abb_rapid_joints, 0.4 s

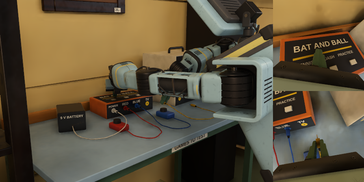R joints 136 25 -112 103 -112 73 -83, 591 -116 62, 49 -11 -86, -22 -98 0, 12. L joints 118 3 -85 32 93 -43 -12, 812 27 95, 58 -44 -68, -60 -80 0, 0. Torso joints 335. Base. Camera -250 1071 451, 64 -74 -22, -76 -65 -1
T_ROB_R: MoveAbsJ [136.1,24.8,-112.3,103.0,-112.2,72.6,-83.2], vmax, fine, tool0;
T_ROB_R: g_MoveTo 12.1;
T_ROB_L: MoveAbsJ [117.6,3.3,-85.0,32.2,92.7,-42.5,-12.1], vmax, fine, tool0;
T_ROB_L: g_MoveTo 0.0;
Set_torso [335.4];
Set_base [0.0,0.0,0.0];

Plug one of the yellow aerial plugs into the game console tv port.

T_ROB_R: MoveAbsJ [132.4,17.1,-111.3,89.4,-111.1,70.3,-88.2], vmax, fine, tool0;
T_ROB_R: g_MoveTo 0.2;
T_ROB_L: MoveAbsJ [116.6,1.3,-84.8,28.4,93.6,-43.7,-14.6], vmax, fine, tool0;
